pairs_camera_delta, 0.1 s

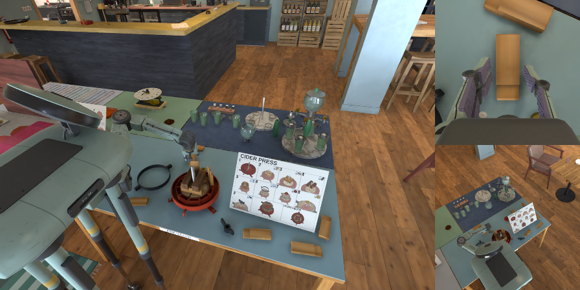R -158 69 1400, -1 41 91, 99 -9 5, 55. Base. Camera 952, -4 -79 -62

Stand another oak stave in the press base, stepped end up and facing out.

position x=+1 y=+8 z=+6 | base forward=+0 left=+0 turn_left=+0.0
